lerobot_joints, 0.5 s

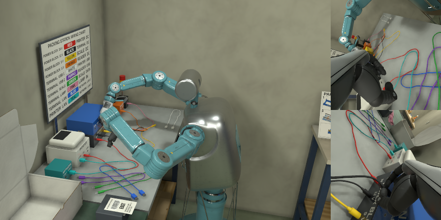R joints 130 15 -120 62 -32 51 113, 669 -36 102, 24 -1 -97, 1 100 0, 0, tips 20 36 106, 19 56 108, 7 45 63. L joints 125 76 -78 101 126 -87 -61, 483 332 197, 27 0 -96, 0 100 0, 12, tips 18 -28 106, 18 -66 107, 7 -43 74. Torso joints 141. Base. Camera -11 1639 974, 17 -90 -40, -98 -20 4
{"right_j1.pos": 130.4, "right_j2.pos": 14.9, "right_j3.pos": -119.9, "right_j4.pos": 61.8, "right_j5.pos": -32.5, "right_j6.pos": 50.6, "right_j7.pos": 113.5, "right_grip.pos": 0, "right_thumb_x.pos": 20.1, "right_thumb_y.pos": 35.8, "right_thumb_z.pos": 105.7, "right_index_x.pos": 18.8, "right_index_y.pos": 56.2, "right_index_z.pos": 108.3, "right_middle_x.pos": 6.8, "right_middle_y.pos": 44.5, "right_middle_z.pos": 63.2, "left_j1.pos": 124.8, "left_j2.pos": 76.1, "left_j3.pos": -77.5, "left_j4.pos": 101.1, "left_j5.pos": 126.4, "left_j6.pos": -86.6, "left_j7.pos": -61.0, "left_grip.pos": 12, "left_thumb_x.pos": 17.8, "left_thumb_y.pos": -27.9, "left_thumb_z.pos": 105.9, "left_index_x.pos": 17.6, "left_index_y.pos": -66.1, "left_index_z.pos": 107.3, "left_middle_x.pos": 6.6, "left_middle_y.pos": -43.3, "left_middle_z.pos": 73.8, "t1.pos": 141.0, "forward.pos": 0.0, "left.pos": 0.0, "turn_left.pos": 0.0}

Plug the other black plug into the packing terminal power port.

{"right_j1.pos": 128.7, "right_j2.pos": 14.2, "right_j3.pos": -118.3, "right_j4.pos": 57.5, "right_j5.pos": -32.9, "right_j6.pos": 52.3, "right_j7.pos": 108.4, "right_grip.pos": 0, "right_thumb_x.pos": 20.6, "right_thumb_y.pos": 56.9, "right_thumb_z.pos": 91.8, "right_index_x.pos": 23.6, "right_index_y.pos": 34.9, "right_index_z.pos": 92.0, "right_middle_x.pos": 6.8, "right_middle_y.pos": 45.5, "right_middle_z.pos": 62.9, "left_j1.pos": 124.7, "left_j2.pos": 75.8, "left_j3.pos": -77.7, "left_j4.pos": 100.8, "left_j5.pos": 126.3, "left_j6.pos": -86.5, "left_j7.pos": -61.1, "left_grip.pos": 12, "left_thumb_x.pos": 18.2, "left_thumb_y.pos": -28.5, "left_thumb_z.pos": 106.0, "left_index_x.pos": 17.5, "left_index_y.pos": -66.7, "left_index_z.pos": 107.1, "left_middle_x.pos": 6.6, "left_middle_y.pos": -43.3, "left_middle_z.pos": 74.0, "t1.pos": 141.1, "forward.pos": 0.1, "left.pos": 0.0, "turn_left.pos": 0.0}
